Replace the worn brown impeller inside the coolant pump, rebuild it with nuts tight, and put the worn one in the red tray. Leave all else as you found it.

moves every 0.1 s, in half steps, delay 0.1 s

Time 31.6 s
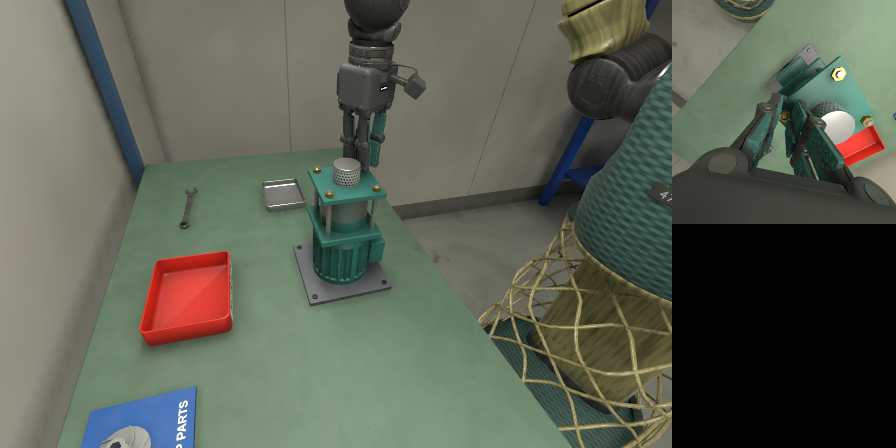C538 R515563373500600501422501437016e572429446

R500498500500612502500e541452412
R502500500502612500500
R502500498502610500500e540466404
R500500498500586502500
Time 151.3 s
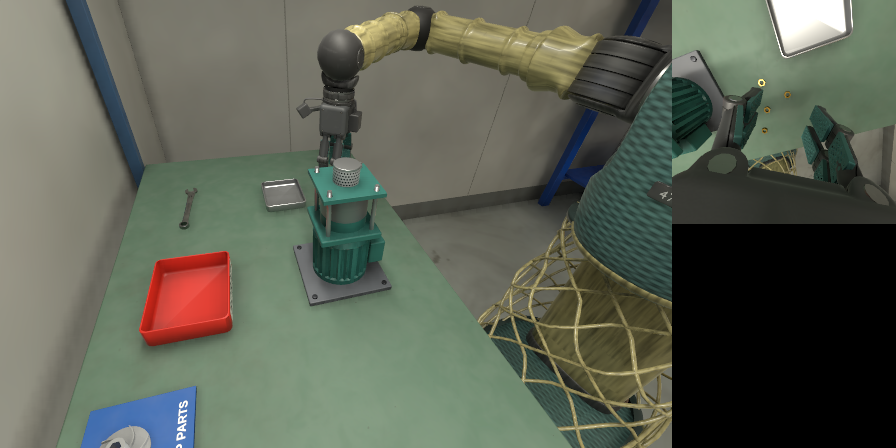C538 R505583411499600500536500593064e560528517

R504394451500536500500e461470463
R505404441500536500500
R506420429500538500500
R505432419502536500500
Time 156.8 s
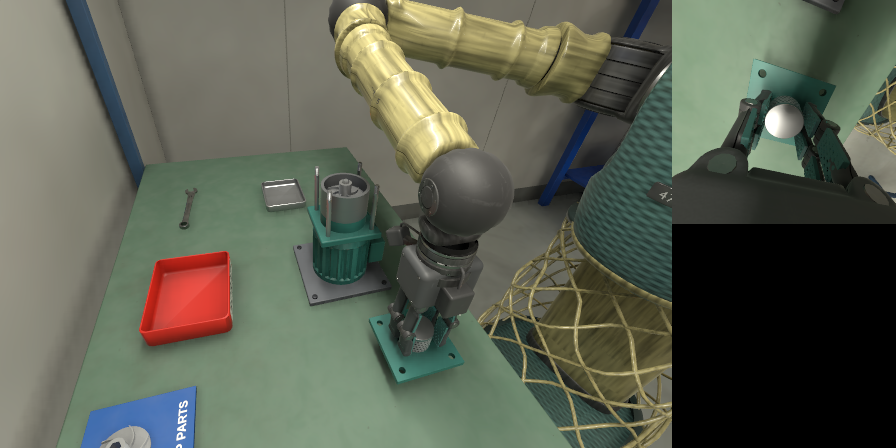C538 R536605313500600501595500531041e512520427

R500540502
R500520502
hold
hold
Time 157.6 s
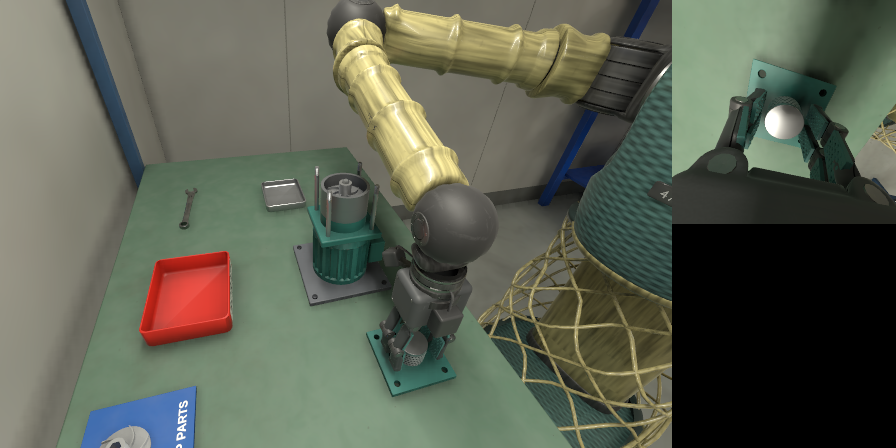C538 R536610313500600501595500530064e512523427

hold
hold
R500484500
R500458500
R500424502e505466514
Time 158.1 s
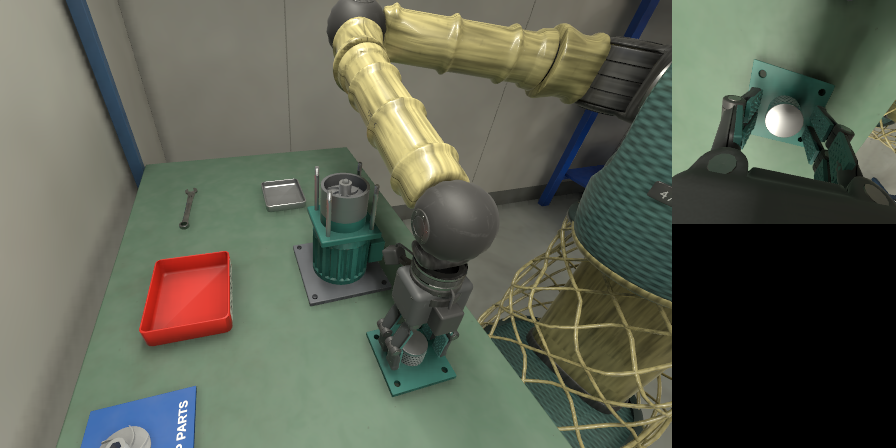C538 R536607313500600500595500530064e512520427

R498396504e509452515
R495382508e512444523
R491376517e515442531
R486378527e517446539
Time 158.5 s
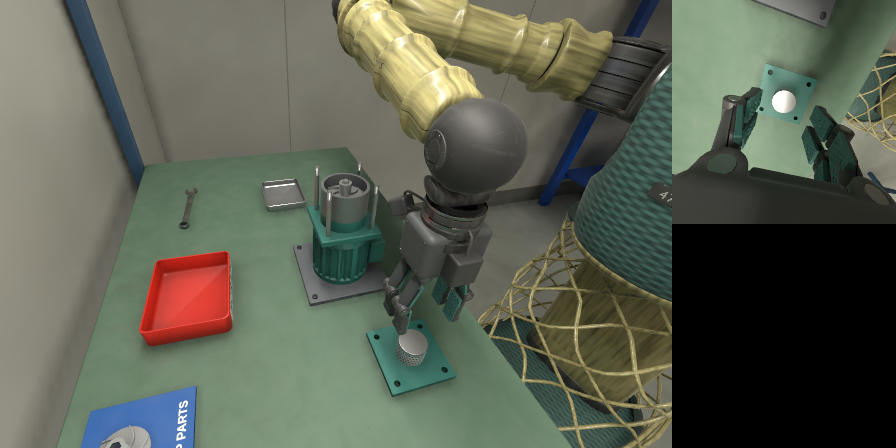C538 R534582315500600500595500530064e515509433

R479390538e520450546
R472404547e521460554
R465412559e522474566
R460426572e524482576
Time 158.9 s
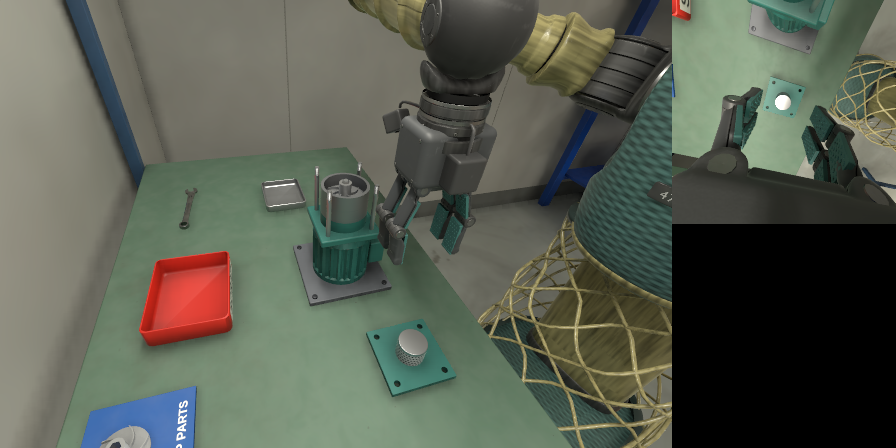C538 R529560325500600500595500530064e519500445

R453442584e527492584
R448458593e528508590
R442474601e532516594
R442488599e534518591
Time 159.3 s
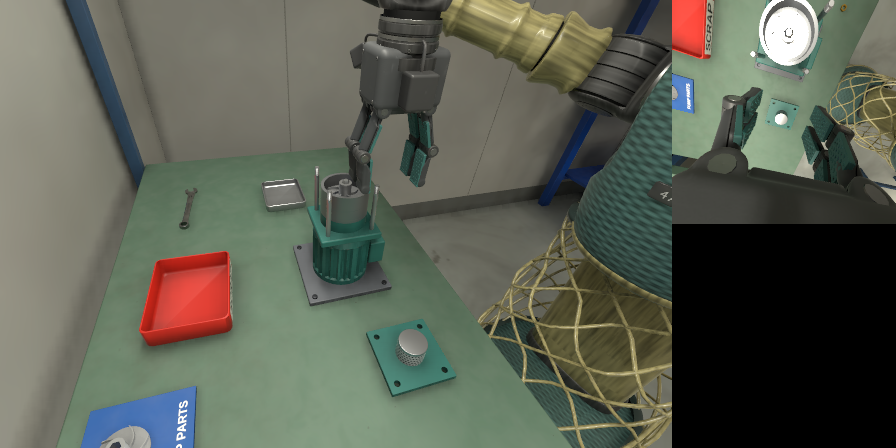C538 R517551345500600500595500530064e526501465

R449500589e531522578
R463518565e521528556
R479536538
R489536517
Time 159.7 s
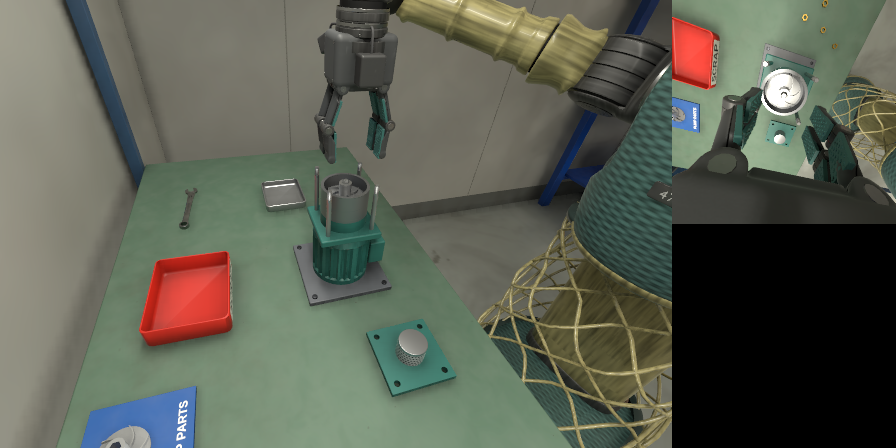C538 R509554360500600500595500530064e531507478

hold
R502502502
R502500500
R500500498
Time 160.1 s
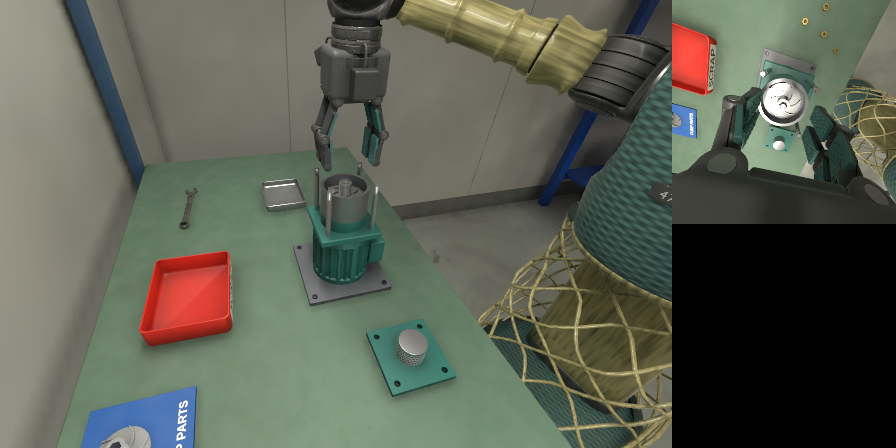C538 R509556361500600500595500530064e531507479

hold
hold
R502498498
hold
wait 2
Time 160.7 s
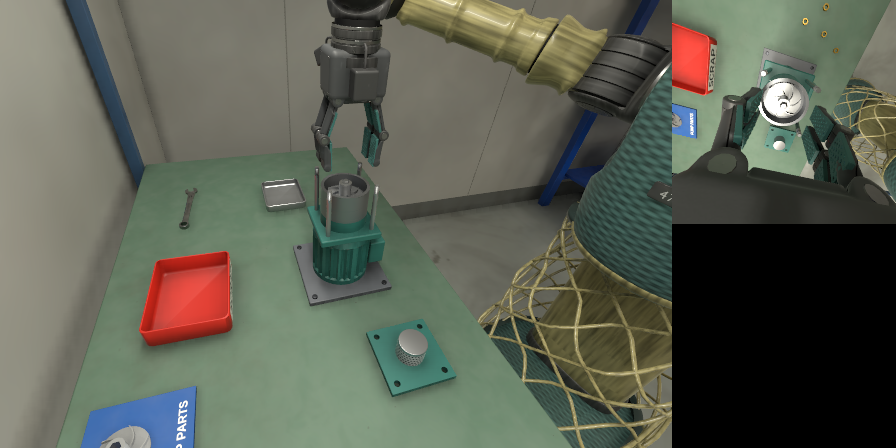C538 R508556360500600501595500530064e531507478

R500506498500500500460
R500512498500500500460
R502514500500500500460
R502514500500500500476
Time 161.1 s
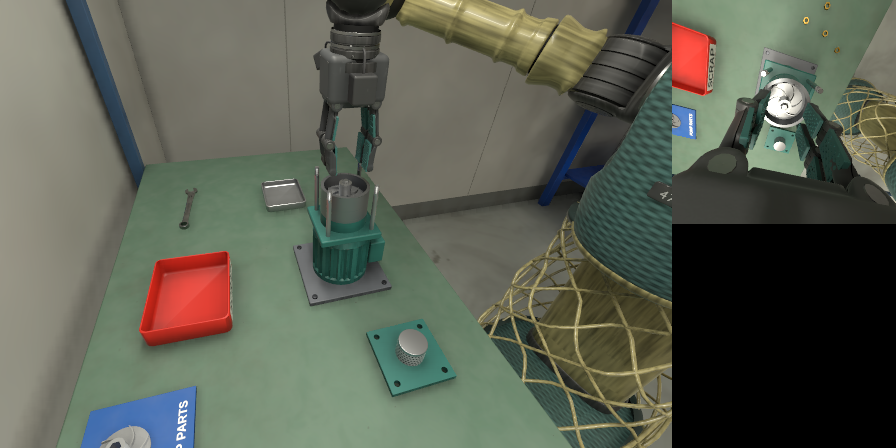C538 R508558360500600501595500530023e531508478

R502514500
R500514498
R500514498
R500514498
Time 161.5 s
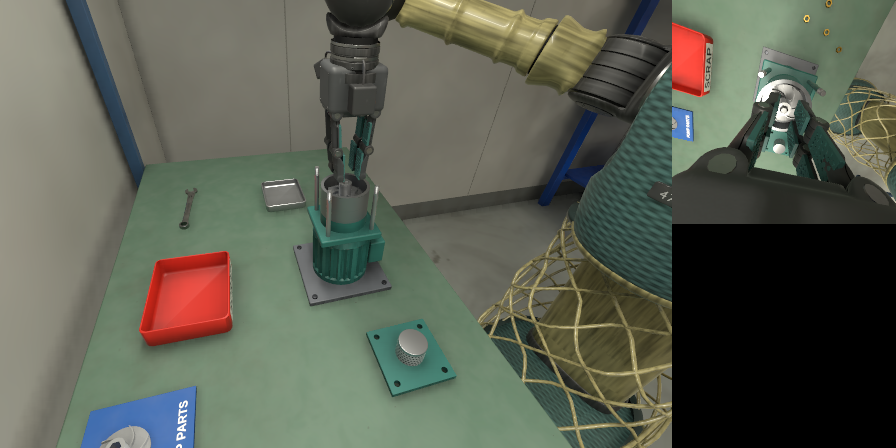C538 R508561360500600501595500530022e530509478

R502514500
R502514500
R500514500
R500514500
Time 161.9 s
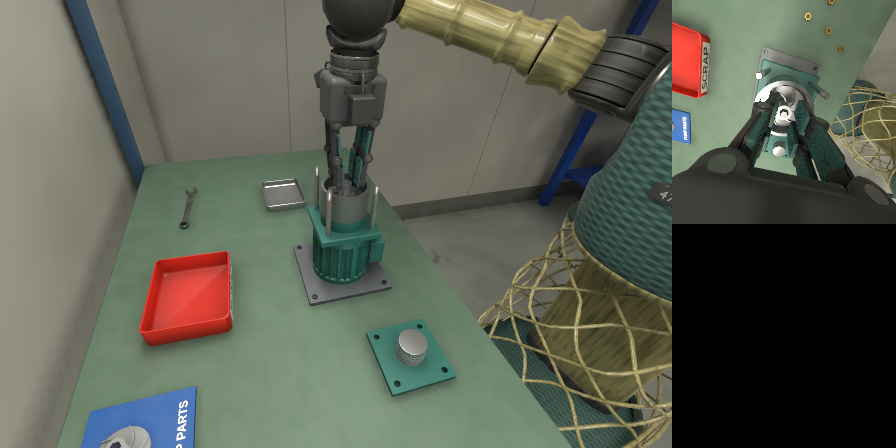C538 R508565360500600501595500530022e530510478

R502514500e498512502
R502512498
R500508498
hold
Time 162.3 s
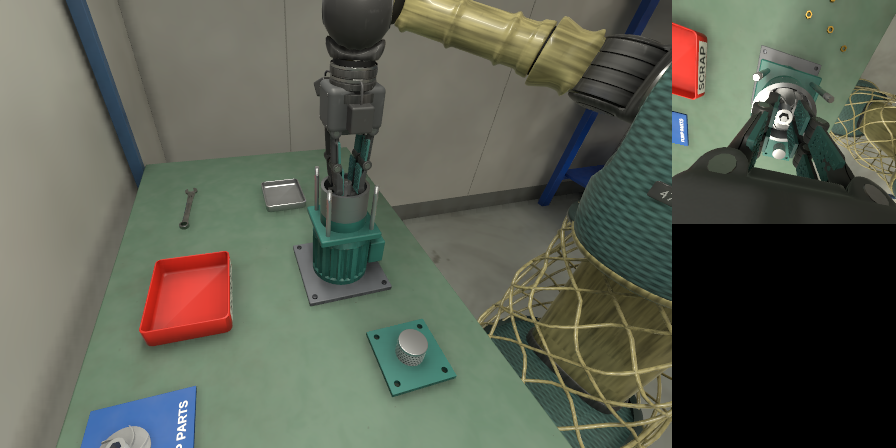C538 R508567360500600501595500530022e530511478

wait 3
R502500500
R502500502
hold
hold
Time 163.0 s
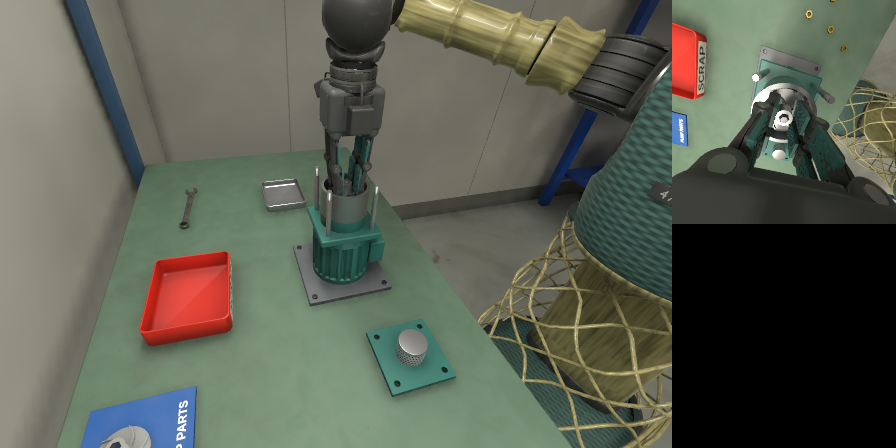C538 R508567360500600501595500530022e530511479

hold
R502500498500500502478
hold
R500498500500500500500
hold
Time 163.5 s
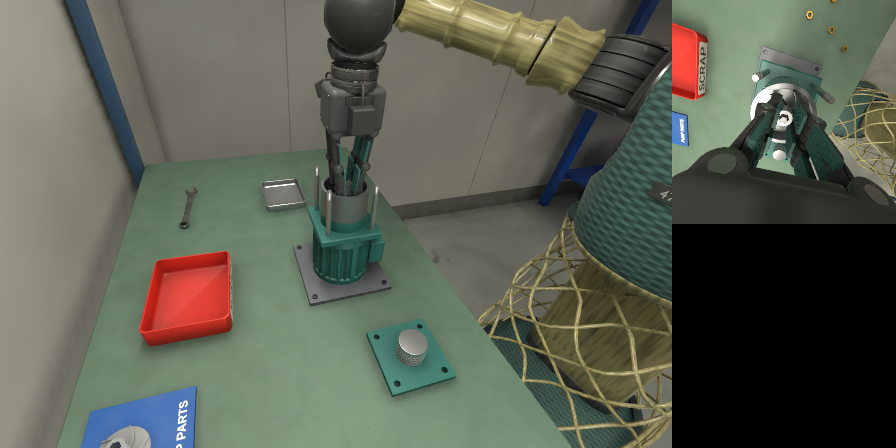C538 R508568360499600501595501530016e530511479

hold
hold
R500496500500490500500
R500492500500482500500
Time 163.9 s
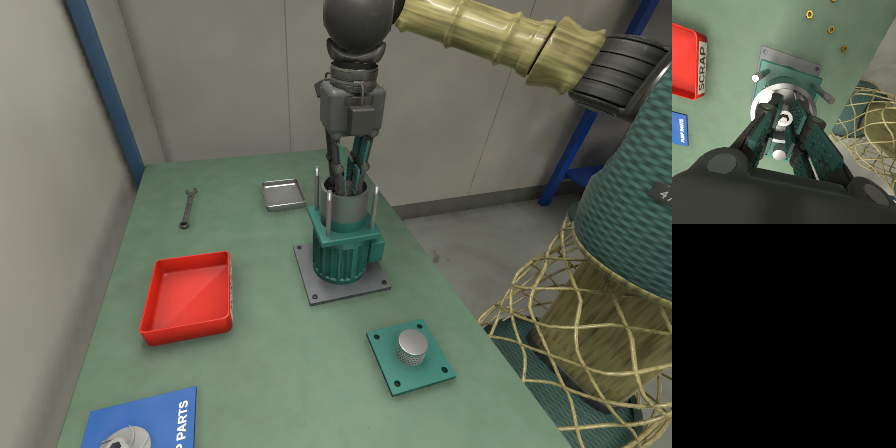C538 R508568360500600500595500533015e530511479

R502476500500486500500
R502456500
R502442500e502486496
R496436502
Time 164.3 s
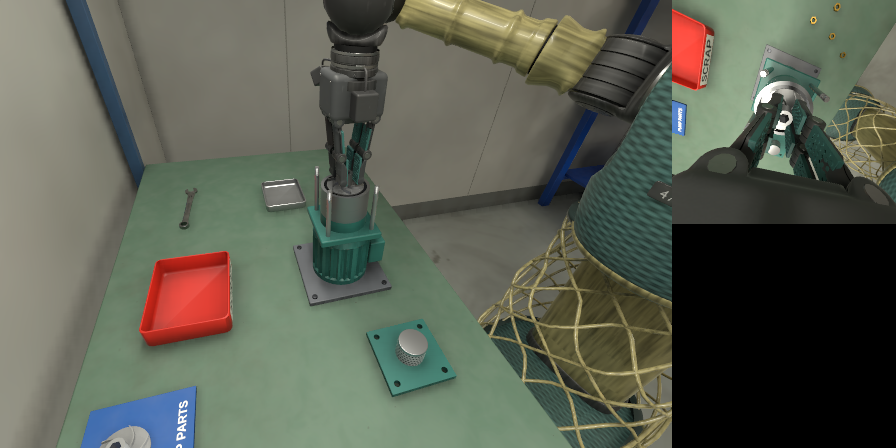C538 R509560360500600500592500538015e531509479

R477442514
R452456530500502500500
R424476547500504500500
R405490560e510514521
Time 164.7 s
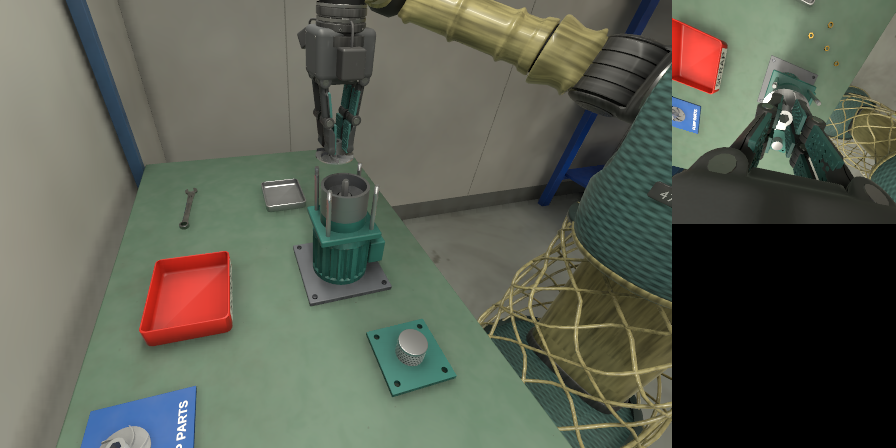C538 R499550366500600500593500537015e533506481

R405502560500504502500e508518519
R412516554502504502500e505518516
R425538544502504502500
R435562538500504502500
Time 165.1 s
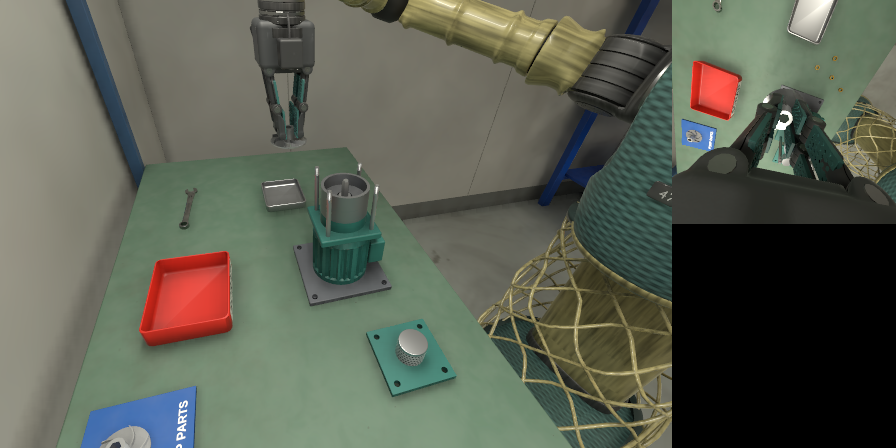C538 R480554378500600501594499534015e534511485

R449588532
R458608526500504502500e499540510
R471622516e497544506
R483626509500504502500e496544504
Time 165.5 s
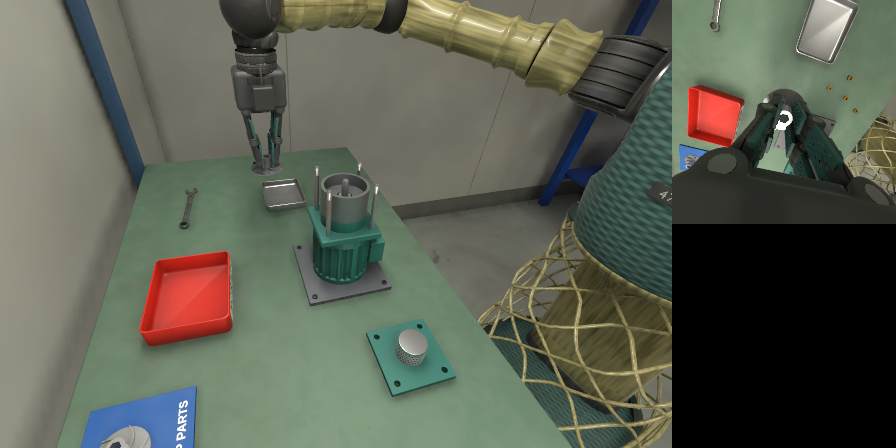C538 R470576384500600501595499532015e534518486

R492626505e496540502
R496622502500502500500e494536497
R500608500500502500500e494532495
R502588498e494532495
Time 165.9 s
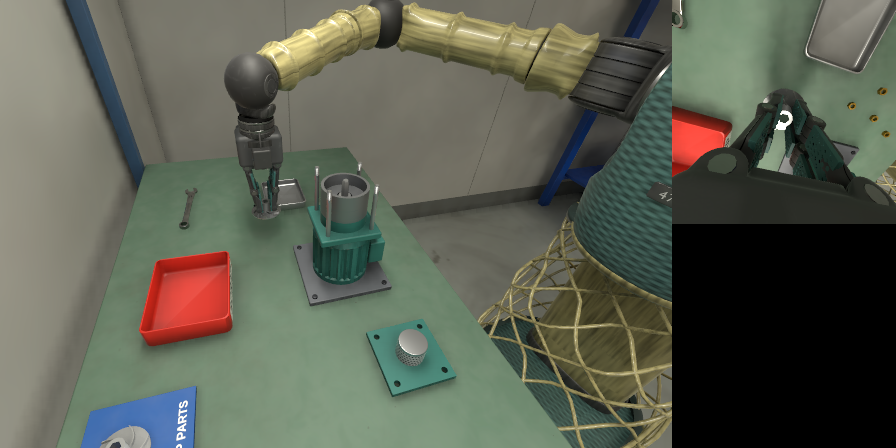C538 R468602386500600501595499530015e532526486

R504562498
R504540498
R504520498
R502504498
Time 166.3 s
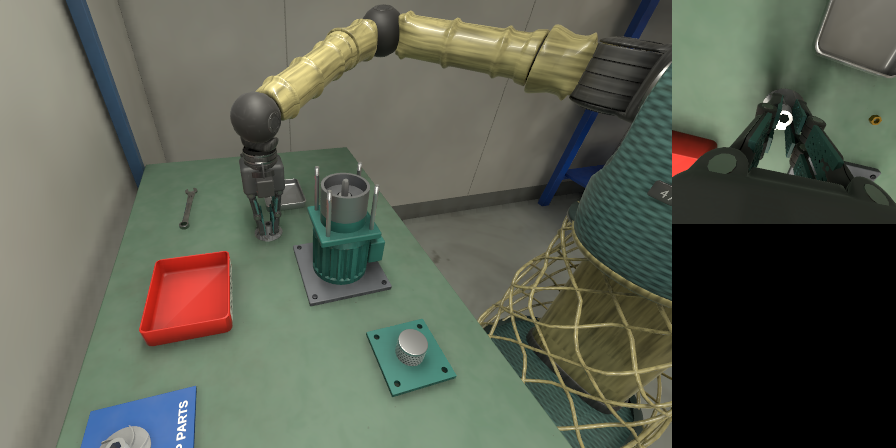C538 R469612385500600501595500530015e532529485

hold
hold
R500500500500500500540
R500500500500500500540
R500500500500500500540
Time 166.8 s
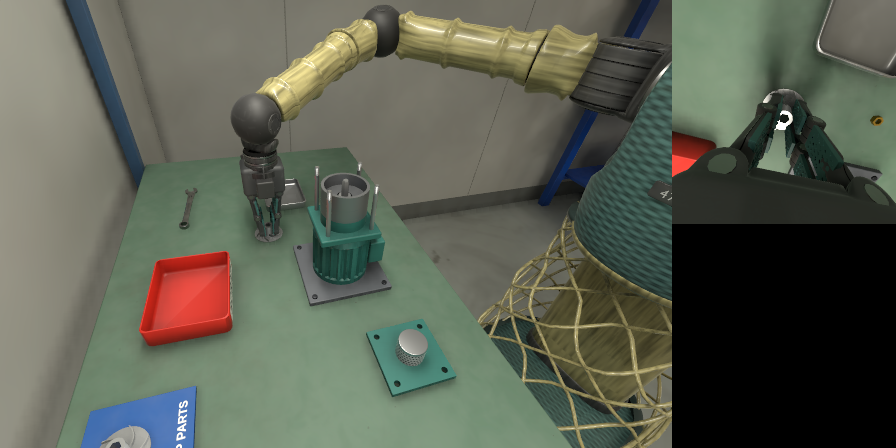C538 R468612385500600501595500530029e531529485

R502498498500500500540
R502498498500500500540
R502498500500500500528
hold
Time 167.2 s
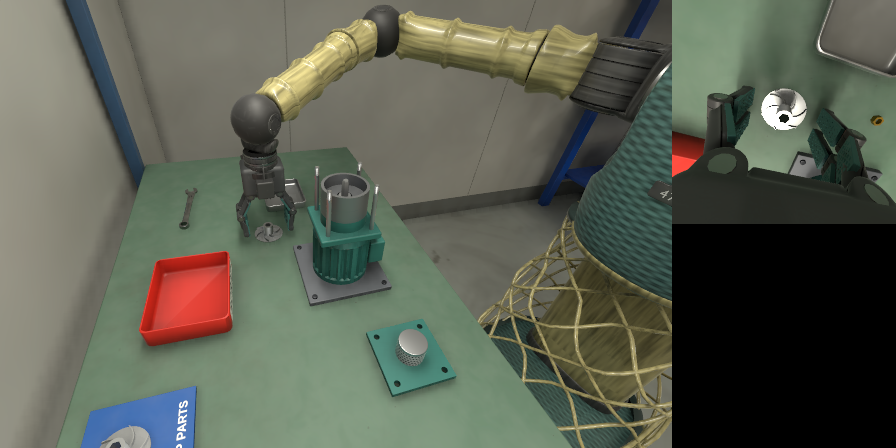C538 R469612385500600501595500530098e531529485

hold
R500484498
R500456498
R502424498
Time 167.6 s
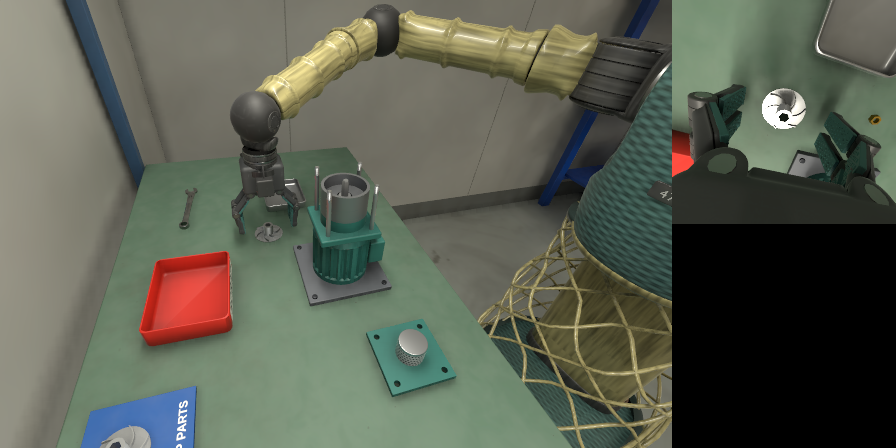C538 R468608385500600501595500530098e532528485

R506396496e509470509
R511380493e509472509
R517376489e506466503
R525378482e504460498
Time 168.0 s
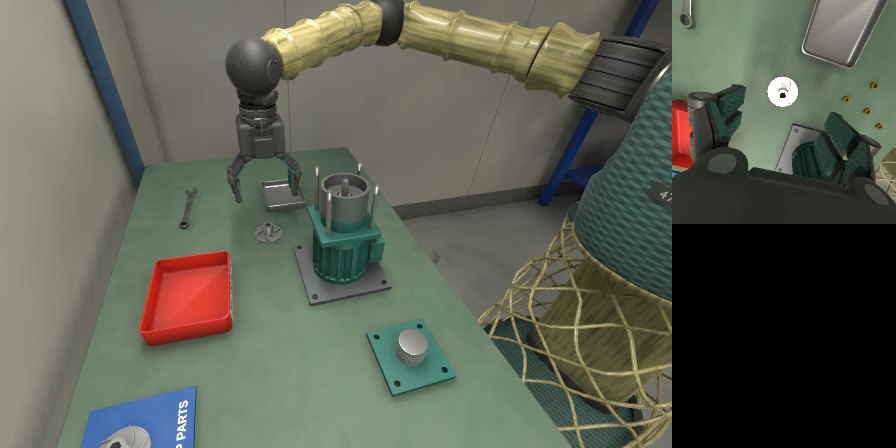C538 R470584384500600500595500530098e534521487

R536382475e501458492
R547394468e501462492
R559414463e499468490
R569438456e497474488
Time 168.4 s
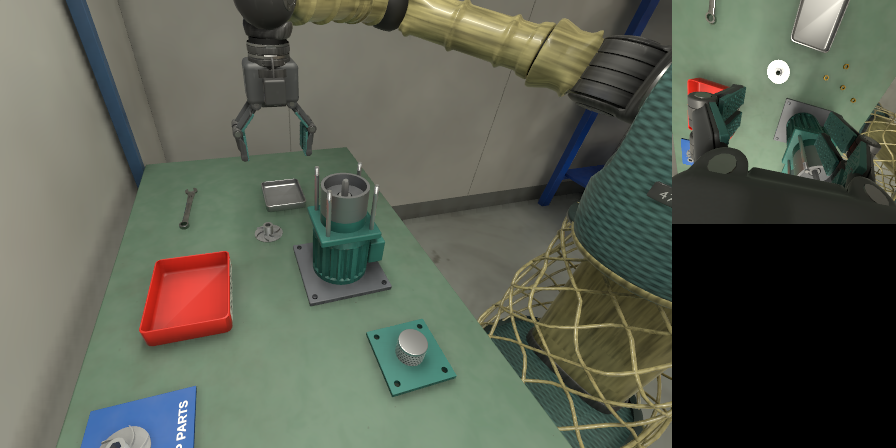C538 R480561378500600500595500530097e534513486

R578458449500500500500e495478484
R589476442e492482481
R595490440e488484473
R588508444e486492473
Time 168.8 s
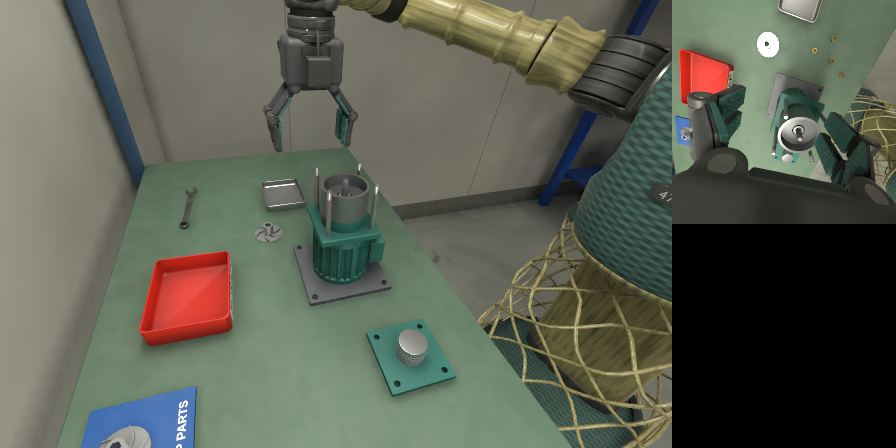C538 R498555367499600500595501530097e532509482

R567524456
R542544472
R519562488
R506566498
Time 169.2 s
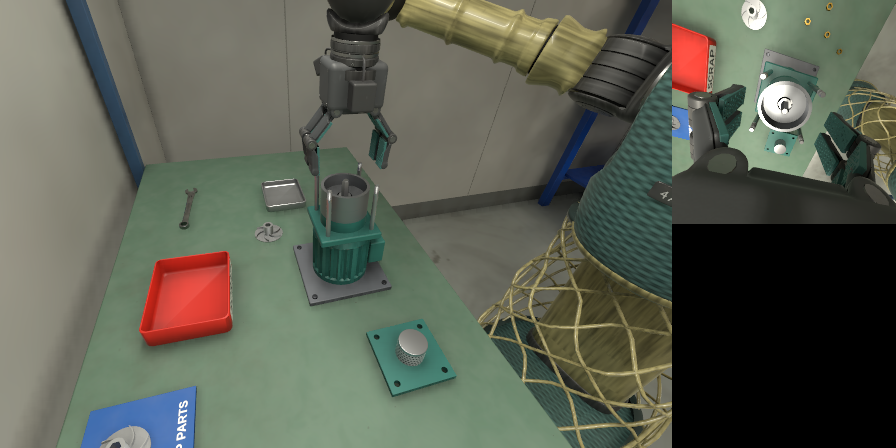C538 R508563360499600501595501530098e530510479

R502554500e496524502
R500534498
hold
R500502500
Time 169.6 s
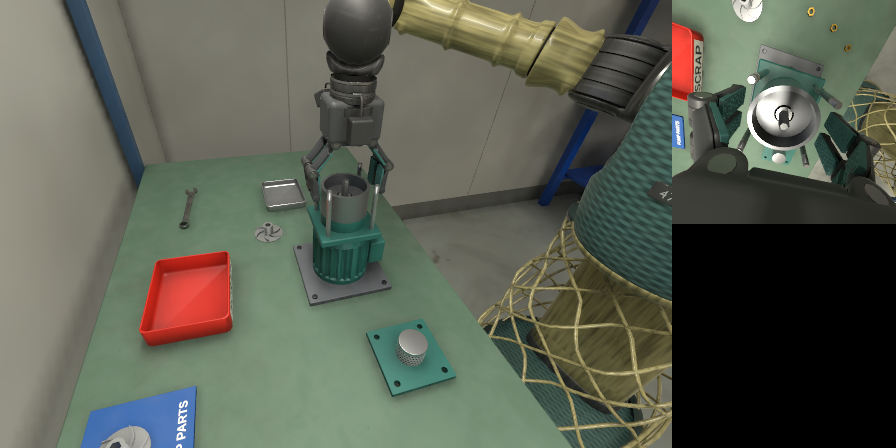C538 R508572360500600500595500530098e530513479

hold
hold
R502500498500500500460
R502500498500500500460
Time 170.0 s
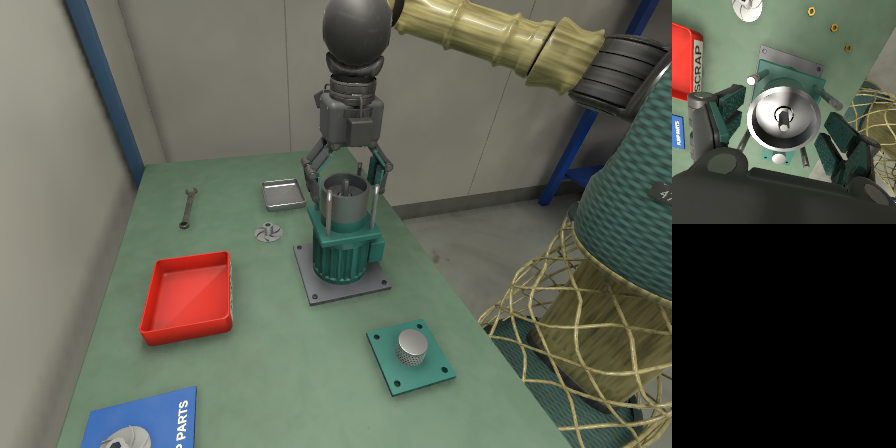C538 R508572360500600500595500530092e530513479

R500498500500500500460
R500498500500500500490
R500498500500500500490
R502498500500500500490
hold
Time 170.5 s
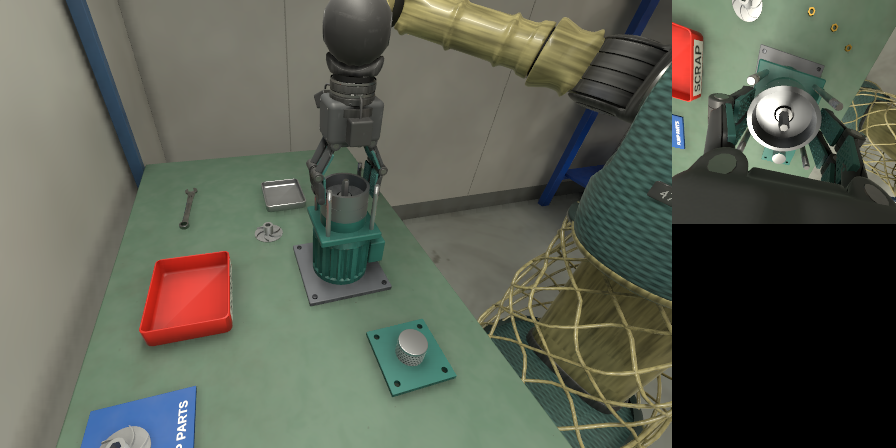C538 R509572360500600500595500530080e530513479

hold
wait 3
R500482498
R500460498
R502436498e501482494
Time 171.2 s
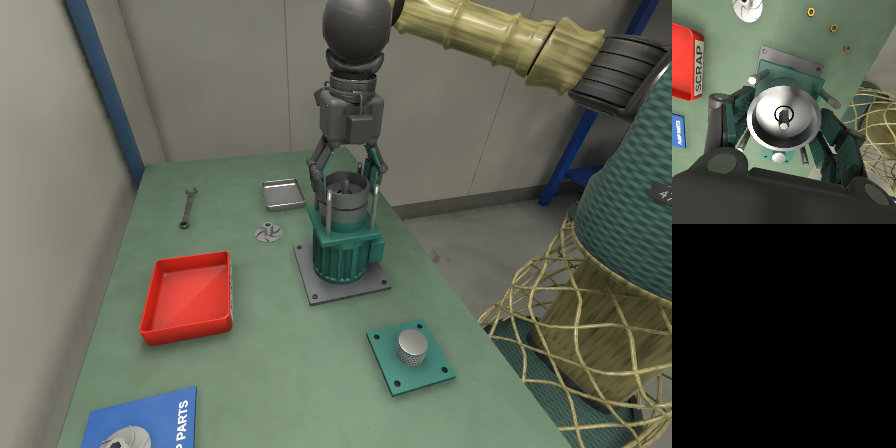C538 R508568360500600500595500530080e530511479

R502420502
R501428516502500500500
R499444534
R498466570
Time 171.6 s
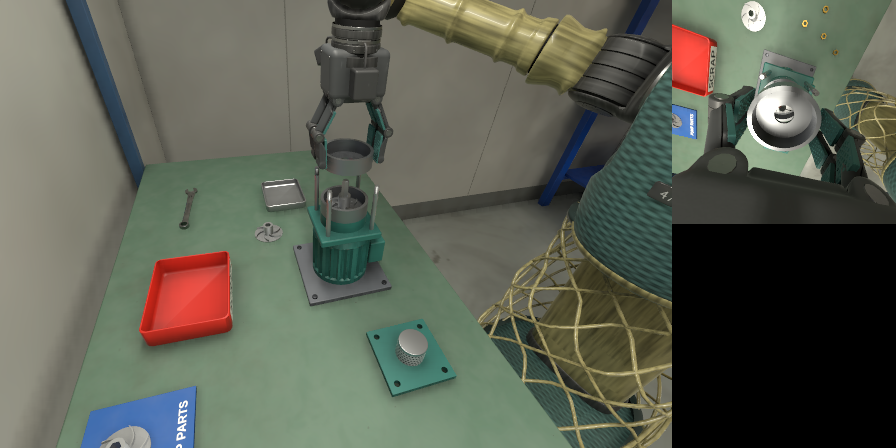C538 R508554364500600501595500530080e533507481

R494482601e549526582
R494496619e560540595
R494504623e568542597
R494512621e572542590
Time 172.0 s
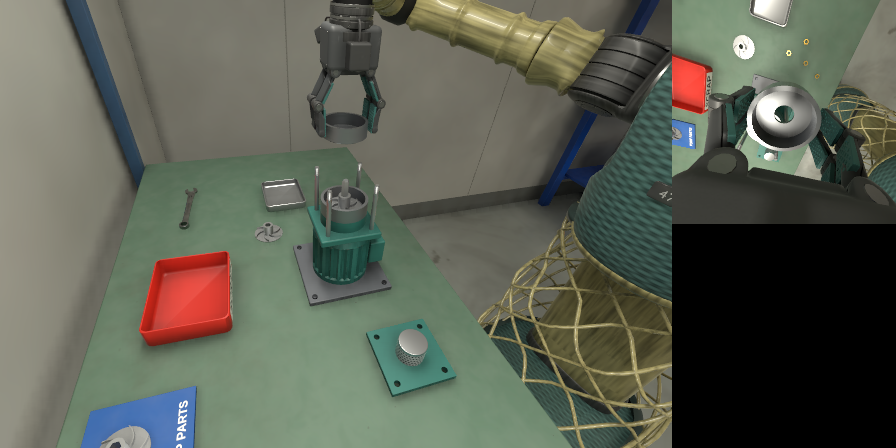C538 R507553388500600500595500530080e545514501

R496518619e573546584
R496528617
R493540613
R495552605
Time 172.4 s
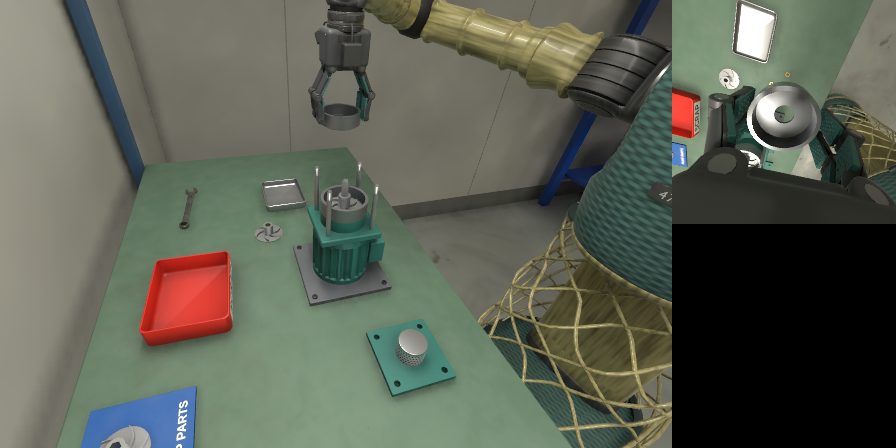C538 R505559413500600500595500530080e561524517

R496564597
R497576583
R498584566
R498598552
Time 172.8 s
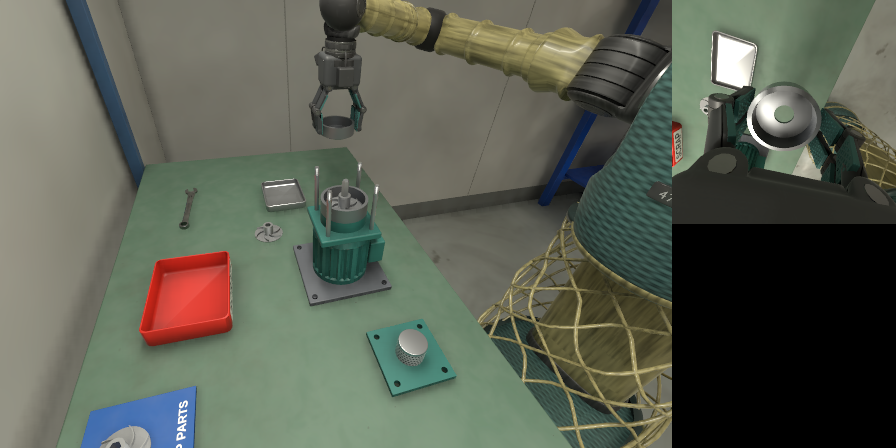C538 R504575432500600500595500530080e575533527

R499606538
R500610524
R501608512
R502596504
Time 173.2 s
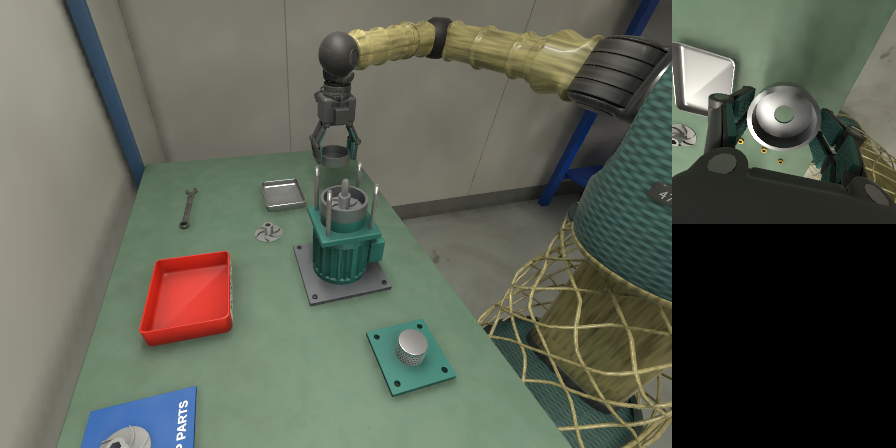C538 R504599438500600501595499530080e581537530

R502578500
R502556498
R502536496
R502516496
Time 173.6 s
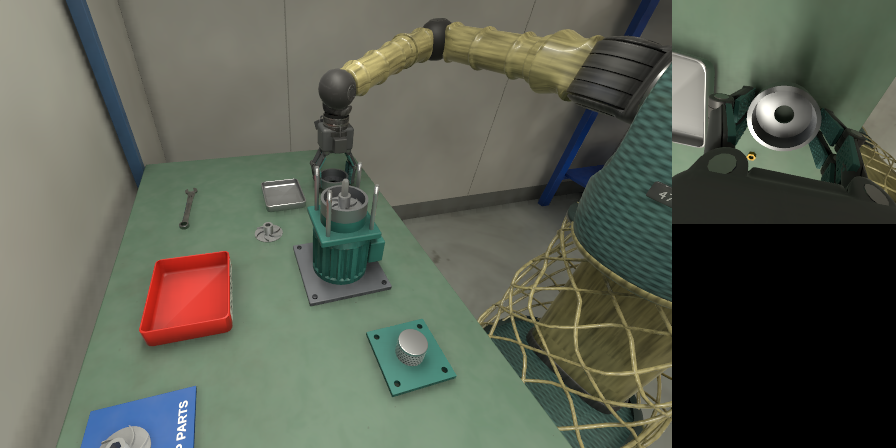C538 R504613438500600501595500530080e580538530

R502502498
hold
hold
R500502498500500500518
hold
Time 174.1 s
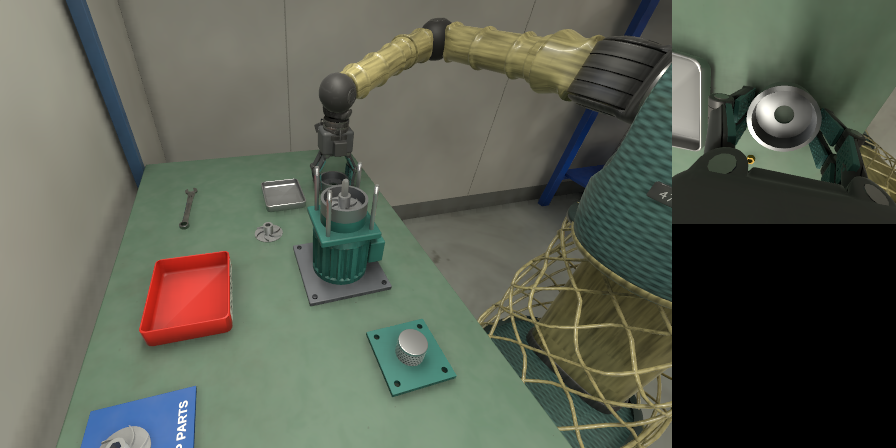C538 R504614438500600501595500530080e580538530

hold
R502498500
R502484500
R500458500
